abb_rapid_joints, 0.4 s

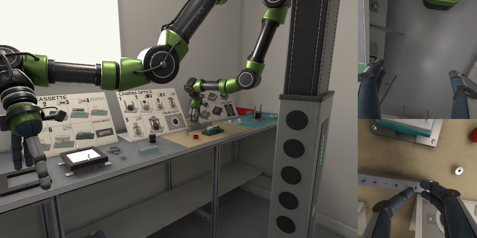R joints -5 11 78 -37 -86 -89, 551 -234 66, 4 5 -100, -12 99 5, 12, tips 0 -15 145, 12 14 147, -12 14 147. L joints 65 31 64 -38 -110 -74, 254 741 165, 0 0 -100, -100 0 0, 126, tips 0 75 145, 12 -74 147, -12 -74 147. Torso joints 814. Base. Camera -284 863 379, 65 -73 -21, -75 -66 -1
T_ROB_R: MoveAbsJ [-5.5,11.3,77.9,-37.1,-86.3,-88.9], vmax, fine, tool0;
T_ROB_R: g_MoveTo 11.7;
T_ROB_R: Set_thumb [0.0,-15.1,145.4];
T_ROB_R: Set_index [11.5,13.7,146.6];
T_ROB_R: Set_middle [-11.5,13.7,146.8];
T_ROB_L: MoveAbsJ [65.0,31.5,63.9,-38.3,-110.0,-73.8], vmax, fine, tool0;
T_ROB_L: g_MoveTo 126.1;
T_ROB_L: Set_thumb [0.0,75.2,145.4];
T_ROB_L: Set_index [11.5,-74.1,146.5];
T_ROB_L: Set_middle [-11.5,-74.1,146.5];
Set_torso [813.9];
Set_base [0.0,0.0,0.0];

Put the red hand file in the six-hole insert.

T_ROB_R: MoveAbsJ [-5.3,14.6,70.2,-37.4,-82.9,-85.7], vmax, fine, tool0;
T_ROB_R: g_MoveTo 11.9;
T_ROB_R: Set_thumb [0.0,-14.3,145.4];
T_ROB_R: Set_index [11.5,13.4,146.7];
T_ROB_R: Set_middle [-11.5,13.5,147.0];
Set_base [0.0,-0.2,0.0];
